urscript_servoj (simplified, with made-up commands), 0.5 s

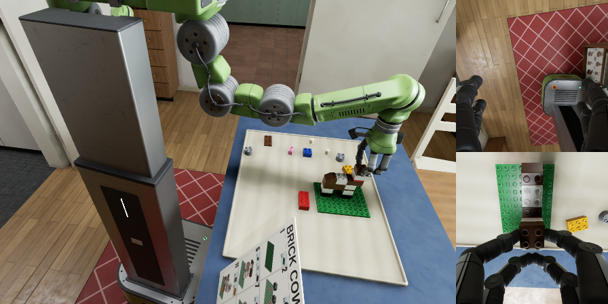R joints 88 15 61 37 120 148 19, 98 -708 1002, -1 -1 -100, 98 22 -1, 24, tips 18 -20 145, 18 21 145, -18 4 145, -18 -5 145. L joints 21 -10 88 33 122 145 -170, 490 359 997, 0 0 -100, 0 -100 0, 126, tips 18 74 147, 18 -74 147, -18 -74 147, -18 74 147. Torso joints 743. Base. Camera -614 -493 1580, 72 23 -65, 32 -95 1
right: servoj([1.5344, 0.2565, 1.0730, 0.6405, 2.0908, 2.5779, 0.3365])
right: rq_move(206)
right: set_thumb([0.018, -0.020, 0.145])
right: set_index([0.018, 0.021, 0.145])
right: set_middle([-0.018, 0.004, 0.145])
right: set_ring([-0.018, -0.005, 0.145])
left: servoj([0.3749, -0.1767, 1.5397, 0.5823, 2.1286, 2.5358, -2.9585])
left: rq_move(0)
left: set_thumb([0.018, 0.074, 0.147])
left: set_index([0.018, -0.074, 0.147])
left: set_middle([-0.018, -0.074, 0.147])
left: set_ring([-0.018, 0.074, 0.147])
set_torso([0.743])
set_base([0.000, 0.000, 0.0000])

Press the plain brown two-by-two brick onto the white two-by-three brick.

right: servoj([1.5345, 0.2590, 1.0770, 0.6339, 2.0862, 2.5853, 0.3301])
right: rq_move(195)
right: set_thumb([0.018, -0.023, 0.146])
right: set_index([0.018, 0.023, 0.146])
right: set_middle([-0.018, 0.007, 0.145])
right: set_ring([-0.018, -0.008, 0.145])
left: servoj([0.3752, -0.1761, 1.5417, 0.5804, 2.1274, 2.5374, -2.9600])
set_base([0.000, 0.000, 0.0005])
